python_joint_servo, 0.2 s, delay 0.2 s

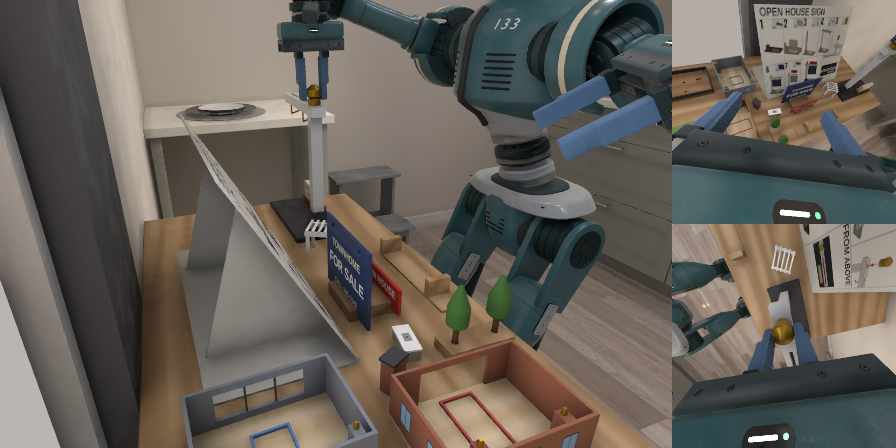R joints 112 21 -94 88 -68 94 -19, 454 -48 286, -1 1 -100, 100 -6 -1, 27. L joints -21 56 64 118 -75 86 -23, 356 431 302, 69 -48 -54, -55 -84 3, 110. Torso joints 437. Base. Camera 722 765 394, -33 -86 -40, -93 36 -1
right.servo_j([1.960, 0.361, -1.643, 1.538, -1.191, 1.642, -0.329])
right.gripper.move(0.027)
left.servo_j([-0.365, 0.983, 1.117, 2.064, -1.317, 1.507, -0.403])
left.gripper.move(0.110)
torso.move(0.437)
base.move(0.000, 0.000, 0.000)

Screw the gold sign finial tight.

right.servo_j([1.990, 0.361, -1.684, 1.542, -1.163, 1.608, 0.143])
right.gripper.move(0.000)
left.servo_j([-0.365, 0.983, 1.116, 2.064, -1.317, 1.507, -0.402])
